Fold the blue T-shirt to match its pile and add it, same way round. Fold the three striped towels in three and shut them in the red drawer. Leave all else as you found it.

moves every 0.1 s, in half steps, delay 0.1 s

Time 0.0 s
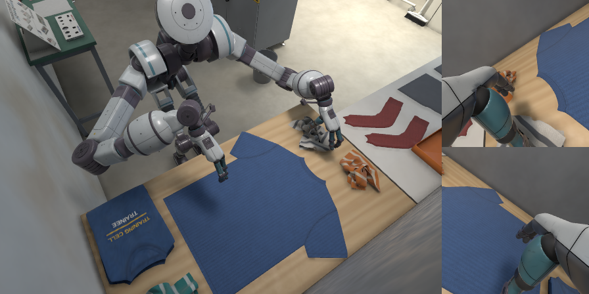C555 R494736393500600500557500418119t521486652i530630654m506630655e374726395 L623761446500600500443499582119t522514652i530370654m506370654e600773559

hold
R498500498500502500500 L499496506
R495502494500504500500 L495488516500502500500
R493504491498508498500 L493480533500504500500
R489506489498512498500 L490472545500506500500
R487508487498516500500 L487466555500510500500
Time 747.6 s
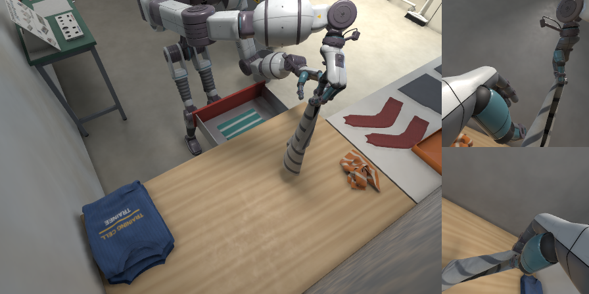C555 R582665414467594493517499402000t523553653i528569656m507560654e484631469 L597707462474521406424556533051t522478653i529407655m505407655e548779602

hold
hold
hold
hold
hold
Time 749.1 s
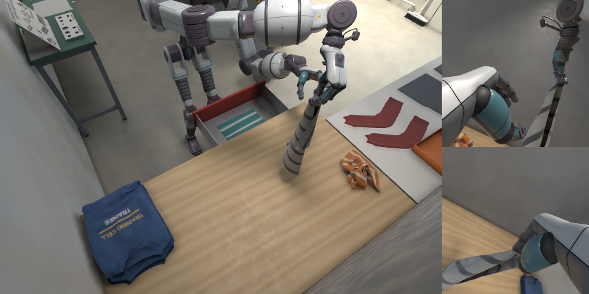C555 R582665414467594493517499402000t523553653i528569656m507560654e484631469 L597707462474521406424556533051t521478653i529407655m505407655e548779602

hold
R500500500500496500500
R500500500502488502500
R500498500504480502500
R498498500504474502500
R496498498504468504500
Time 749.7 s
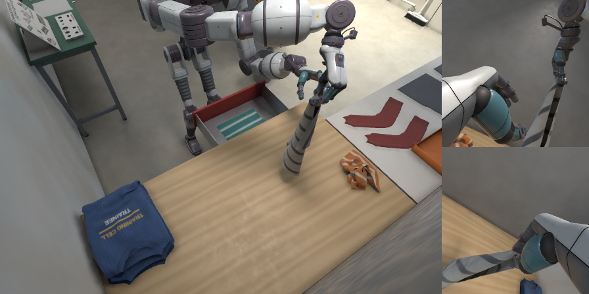C555 R582665414466594491525500403000t523553653i528569656m507560654e482631467 L597707462474521406424556533051t521478653i529407655m505407655e548779602

R496498498504466504500e464496481
R498498500506464503500i500477490
R500498502506464503500
R498496500506464501500
R498498500506464501500
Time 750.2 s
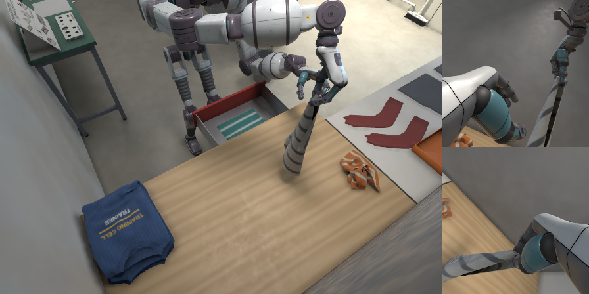C555 R582664414466593485554506416000t522553653i525569655m506560654e474631463 L597707462474521406424556533051t522478653i529407655m505407655e548779601

R496500498506464503500
R498498498506464503500
R498498498506464503500e475506488
R498498500506464503500
R496498502504464504500
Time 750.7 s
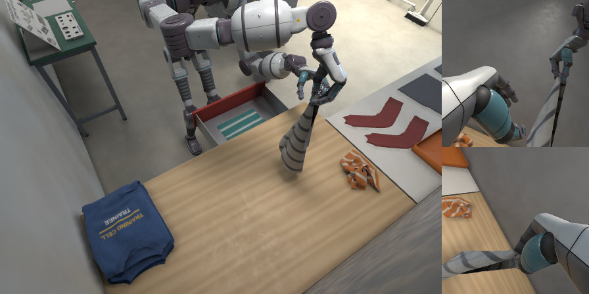C555 R581664414469593479578511439000t522553653i525569656m506560654e467634459 L597707462474521406424556533051t522478653i529407655m505407655e548779601

R496498500501464506500
R496498498499464506500
R496500502499464506500
R496500502497466508500e486504495
R496500502497466508500
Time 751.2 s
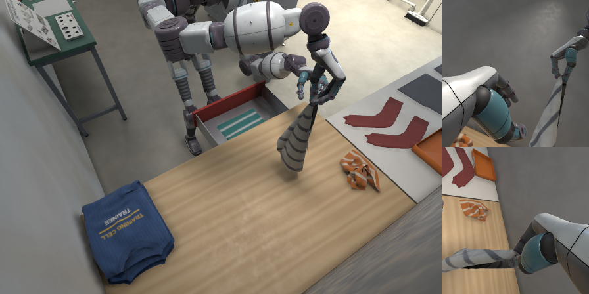C555 R581663414473591469593516467000t522553653i525569656m506559653e463636456 L597707462474521406424556533051t522478653i529407655m505407655e548779601

R494498501497464508500
R494500501497464506500
R494498501497464506500
R494498503497464508500e492502497
R494500503497464508500
